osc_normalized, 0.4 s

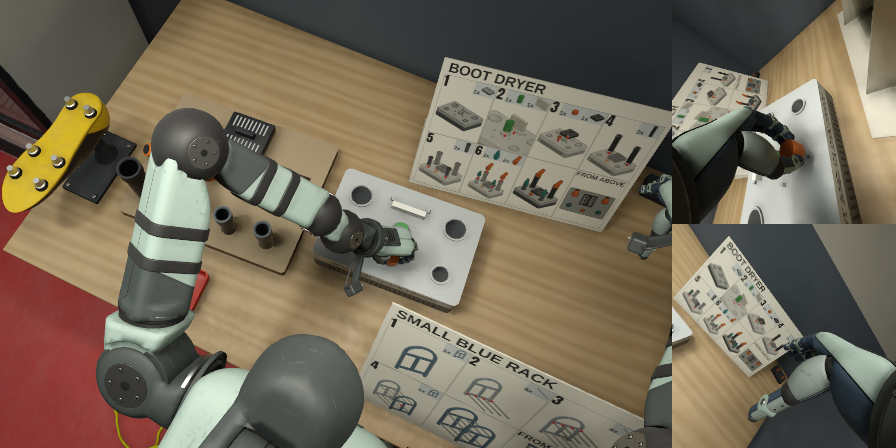R 563 -319 374, 0 0 -100, 98 22 0, 81, tips 13 -10 103, 18 89 104, 3 90 105, -11 90 102. L 433 -7 116, 1 -1 -100, -61 79 -1, 22, tips 12 -22 104, 19 -55 105, 4 -58 105, -8 -36 47. Base. Camera 106 -39 1124, 32 15 -94, 44 -90 1

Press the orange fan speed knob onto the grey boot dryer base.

[0.000, 0.000, 0.000, 0.000, 0.000, 0.000, -1.00, 0.000, 0.000, 0.000, 0.000, 0.000, 0.000, 0.000, 0.000, 0.000, 0.000, 0.000, 0.000, -0.002, 0.009, -0.034, 0.001, 0.033, 0.000, 0.83, 0.000, 0.000, 0.000, 0.000, 0.000, 0.000, 0.000, 0.000, 0.000, 0.000, 0.000, 0.000, 0.000, 0.000, 0.000]
